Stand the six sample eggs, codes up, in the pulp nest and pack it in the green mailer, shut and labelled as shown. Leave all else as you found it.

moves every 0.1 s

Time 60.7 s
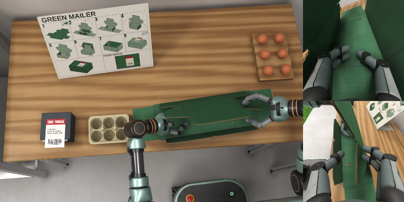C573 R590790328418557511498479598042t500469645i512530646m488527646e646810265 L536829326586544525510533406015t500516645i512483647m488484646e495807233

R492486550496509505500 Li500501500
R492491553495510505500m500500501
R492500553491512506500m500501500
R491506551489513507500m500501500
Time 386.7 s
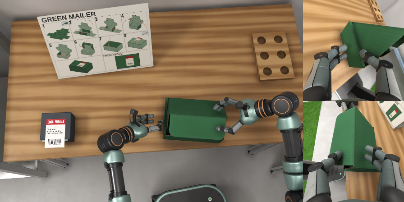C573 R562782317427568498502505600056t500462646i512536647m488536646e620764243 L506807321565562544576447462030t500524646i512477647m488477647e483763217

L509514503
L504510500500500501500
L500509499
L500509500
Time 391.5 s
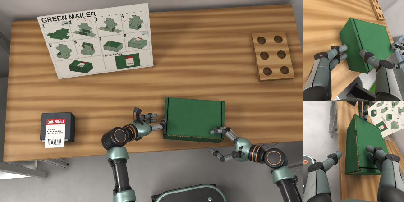C573 R562811300420549535507450586059t500462645i512537647m488540647e622760205 L508811322566562543575446461030t500524645i512477647m488477647e486763221

R499474501 L499481499
R499462500m500498500 L499464499
R500464499 L500464498t500504501
R501479498 L500479498t500508502
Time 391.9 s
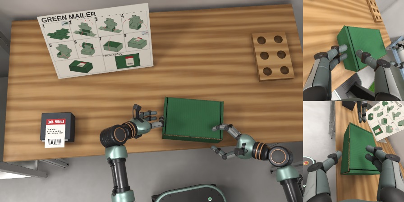C573 R561800301421550535507450586058t500462645i512537647m488537647e623759203 L508802322565563543576447462021t500515643i512477647m488477647e485763219

Lt500508502
R500500500 L501499500t500505501
hold
hold
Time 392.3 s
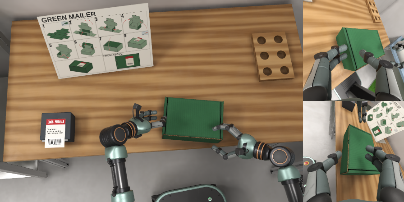C573 R561797301420550535507450586058t500462645i512537647m488537647e623759203 L508799322565563543576448462030t500523645i512477647m488477647e485763219

R500480499 L490499495508509501500
R500463499 L481498490516517503500
R500469498 L474498488520521504500
L475498489521520503500
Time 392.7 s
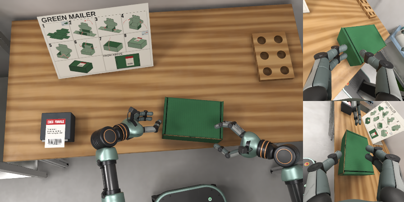C573 R562788301420549535507450586058t500462645i512537647m488537647e623758203 L503799320570559541570456443030t500524645i512477647m488477647e476762218

R500499499 L476498490522518503500
L477498489524517503500
L477498488525516504500
L476498487526515504500
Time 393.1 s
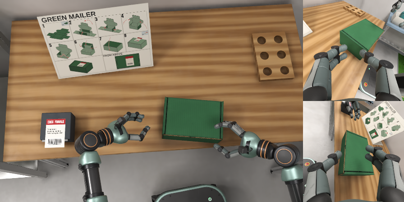C573 R561787301420550535507450586058t500462645i512537647m488537647e623758203 L493798316578549539553482417030t500524645i512477647m488477647e466758216

L477498487526513504500
L477498488527511504500
L477498489527509505500
L477498488528508506500
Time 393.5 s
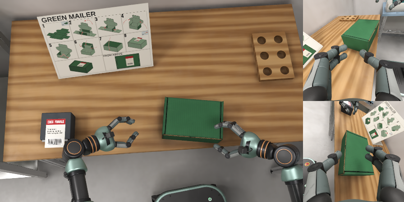C573 R561787301420550535507450586058t500462645i512537647m488537647e623758203 L483797311582539542538518409030t500524645i512477647m488477647e459755213

L478498487528506507500
L477498487528505508500
L478498488528503509500
L477498488529502509500
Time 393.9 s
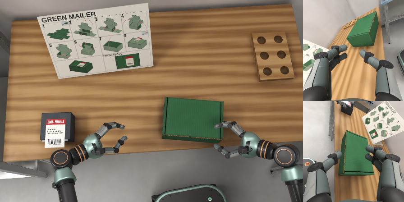C573 R561787301420550535507450586058t500462645i512537647m488537647e623758203 L472796306582528550525560424030t500524645i512477647m488477647e454751209

L478498488527500510500
L478498488527499512500
L479498487527498513500
L479498487526497513500
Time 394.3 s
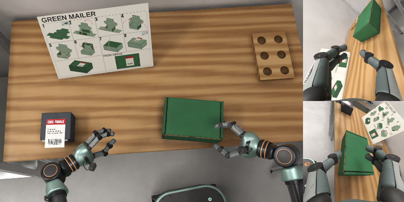C573 R561787301420550535507450586058t500462645i512537647m488537647e623758203 L462796301578519560514587453030t500524645i512477647m488477647e450748204

L478497488525496515500
L480498489523496515500
L487498493515497510500
L496499497
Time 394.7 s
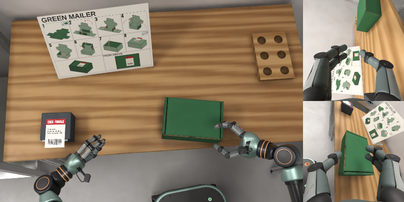C573 R561787301420550535507450586058t500462645i512537647m488537647e623758203 L454795297572514569499598482030t500524645i512477647m488477647e448746199

hold
hold
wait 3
L502499500
hold
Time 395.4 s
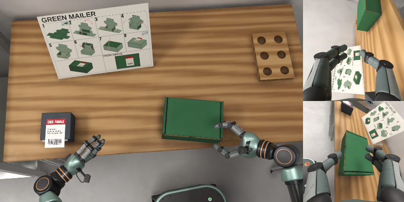C573 R561787301420550535507450586058t500462645i512537647m488537647e623758203 L454795297571513569498598483030t500524645i512477647m488477647e448746199

hold
hold
B501504502
B504514507
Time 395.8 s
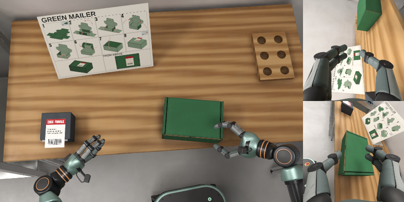C573 R560787301420549535507450586058t500462645i512537647m488537647e623758203 L453795297571514569498598483030t500524645i512477647m488477647e448746199

B509530515
R497499500500500499500 B512544523
B515554528
B515556528
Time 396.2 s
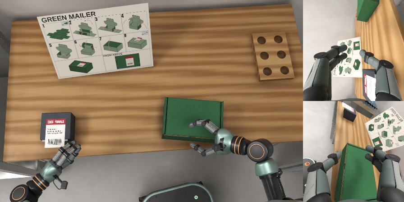C573 R534787302418550529500450587058t500462645i512537647m488537647e606758208 L428795291566513574499598483030t500524645i512477647m488477647e432746194

B515552526
B512543523
B508530516
B504515508
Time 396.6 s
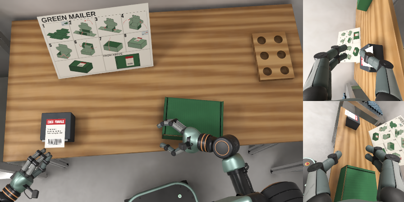C573 R511787302417550524495450587058t500462645i512537647m488537647e588758213 L405796285562513577501598483030t500524645i512477647m488477647e413746187

hold
hold
hold
hold
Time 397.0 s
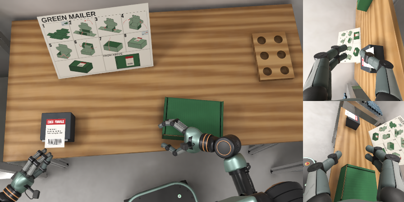C573 R513787302417550524495450586058t500462645i512537647m488537647e587758213 L407795285562514577500598483030t500524645i512477647m488477647e413746187

hold
hold
hold
hold
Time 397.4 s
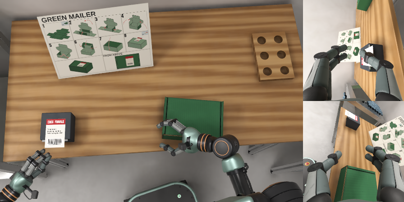C573 R512787302417550524495450586058t500462645i512537647m488537647e586758213 L406795285562513577500598483030t500524645i512477647m488477647e413746187

hold
R502501500 L502500499
R501506499e500507500 L501506499e500507500
R500515499e500516500 L500515500e500516500
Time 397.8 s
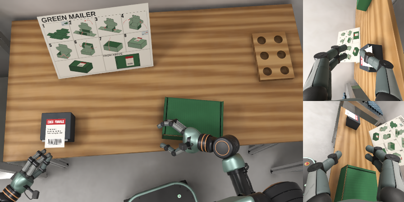C573 R512788302417550524495450586058t500462645i512537647m488537647e586759213 L406796285562513577500598483030t500524645i512477647m488477647e413747187

R500522499e499522500 L500522500e500523501
R501526500e500523500 L501525500e502525503
R502526500e500522500 L501525500e502524503
R502525500e500522500 L501524500e501524502
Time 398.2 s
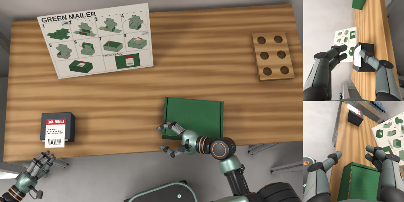C573 R512800302417550524495450586058t500462645i512537647m488537647e586768213 L406808285562513577500598483030t500524645i512477647m488477647e413757188

R501519499e500522500 L501518499e499521499
R501512499e500520500 L501512499e497517494
hold
hold
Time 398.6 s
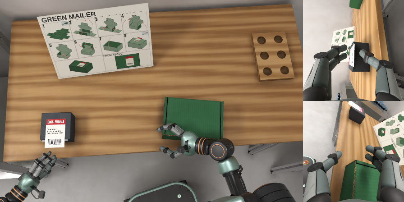C573 R512804302417550524495450587058t500462645i512537647m488537647e586776213 L406813285562513577500598483030t500524645i512477647m488477647e413764187

hold
hold
hold
L502500500t500499500i500502499m500501500
L503500501t500494498i500506498m500505498
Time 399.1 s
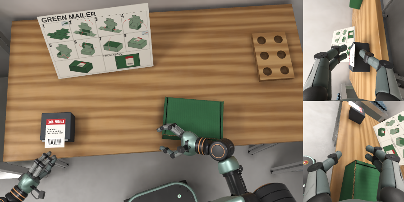C573 R512804302417550524495450586058t500462645i512537647m488537647e586776213 L406813285562513577500598483030t500523645i512477647m488477647e413763187

Lt500498499i500503499m500502499
Lt500493498i500506499m500506499
Lt500500501i500500501m500500501
Lt500495499i500504499m500504499
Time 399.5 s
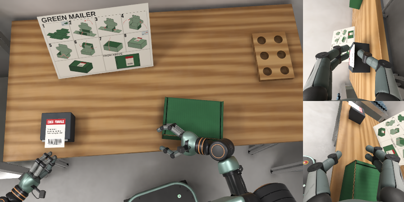C573 R512804302417550524495450586058t500462645i512537647m488537647e586776213 L406813285562513577500598483020t500518644i512482645m488481645e413764187

L501500501t500504502i500497501m500497501
L501503511i500497501
L500506522m500497501
L500505527
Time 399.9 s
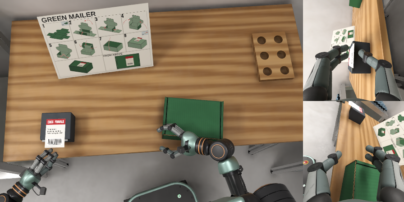C573 R512804302417550524495450586058t500462645i512537647m488537647e586776213 L406814290562513577500599483025t500521645i512480647m488479646e414766192

L500504524
L501502514
L501500504
hold
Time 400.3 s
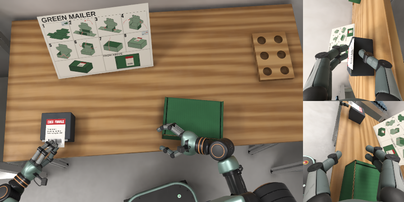C573 R512804302417550524495450587058t500462645i512537647m488537647e586776213 L406816297562513577500598483025t500522646i512480647m488479646e415768199

Lt500495500i500505500m500504500
hold
Lt500494500i500506500m500504500
Lt500495500i500506500m500505500
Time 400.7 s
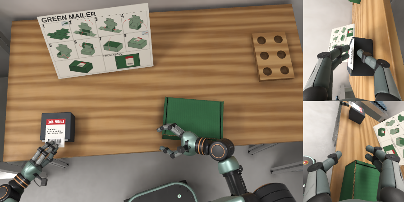C573 R512804302417550524495450586058t500462645i512537647m488537647e586776213 L406816296562513577500598483017t500517646i512484647m488483646e415768199

Lt500495500i500506500
Lt500495500i500506500m500505500
Lt500495500i500506500m500505500
Lt500495500i500506500m500505500
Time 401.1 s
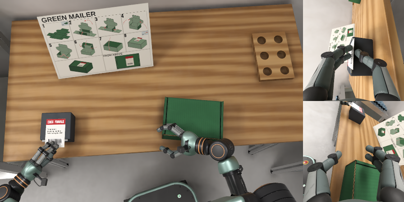C573 R512804302417550524495450586058t500462645i512537647m488537647e586776213 L406816296562513577500598483005t500511646i512491647m488488646e415768199

Lt500495500i500505500m500505500
Lt500496500m500505500
L501498499t500498499i500503499m500501500
L501494499t500494497i500506497m500504498
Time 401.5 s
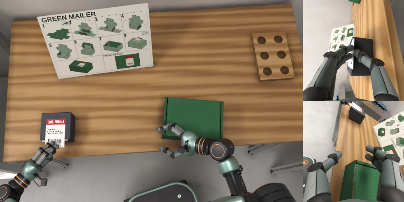C573 R512804302417550524495450586058t500462645i512537647m488537647e586776213 L406815296562513577500598483000t500508646i512493648m488491647e415768199

L501488499t500490494i500509495m500507496
L501480497t500489494
L500471495t500489495i500510496m500507497
L500461494
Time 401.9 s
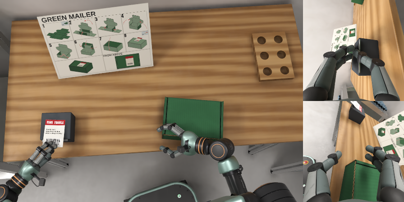C573 R512804302417550524495450587058t500462645i512537647m488537647e586776213 L406810296562514577500598482000t500507645i512494646m488492646e413765193

L504456496
L520468510500501499500
L537484526500503499500
L546494536501504500500
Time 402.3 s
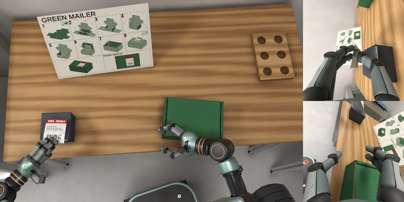C573 R512804302417550524495450586058t500462645i512537647m488537647e586776213 L411796298563514577501598482000t500506645i512495647m488492646e411762188

L547495538501504500500
L546495536500504500500
L546494535500505500500
L546494534500505501500
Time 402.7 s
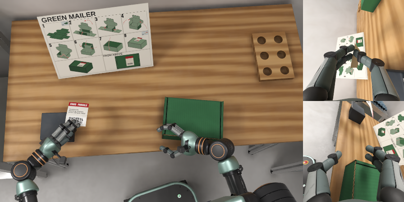C573 R512804302417550524495450586058t500462645i512537647m488537647e586776213 L433794315568513572500599483000t500506645i512495647m488492646e423773201

L545495534500504501500
L546495535500504500500
L547495535500504500500
L547495535500504500500
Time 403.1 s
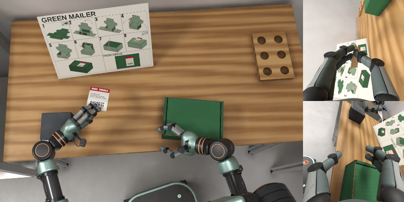C573 R512804302417550524495450586058t500462645i512537647m488537647e586776213 L449793328572513569499599483000t500506645i512495647m488492646e437778216

L545495534499504501500
L545495534499504501500
L545495534499503500500
L546495536498503500500
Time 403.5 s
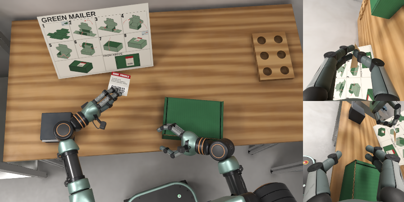C573 R512804302417550524495450586058t500462645i512537647m488537647e586776213 L471791345576513564498598482000t500506645i512495647m488492646e451777232

L542495533497502501500
L528496521
hold
L500499498
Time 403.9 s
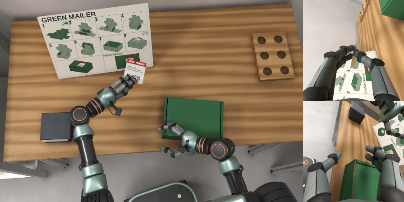C573 R512804302417550524495450587058t500462645i512537647m488537647e586776213 L483790354577516562496598480000t500506645i512495647m488492646e458774241

hold
hold
hold
hold
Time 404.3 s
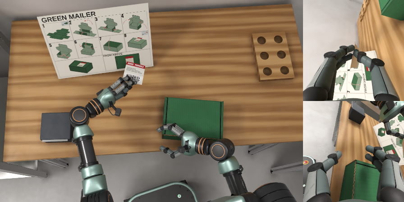C573 R512804302417550524495450586058t500462645i512537647m488537647e586776213 L483790354577516562496598480000t500506645i512495647m488492646e458774241

L498499499
L498499499
hold
hold
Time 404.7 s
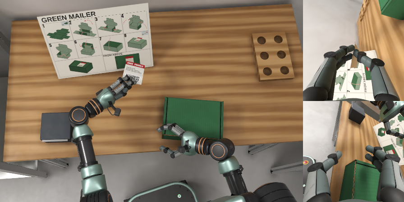C573 R512804302417550524495450586058t500462645i512537647m488537647e586776213 L482790354577516562496598480000t500506645i512495647m488492646e458774241

hold
B496496501
B490489502
B482480504
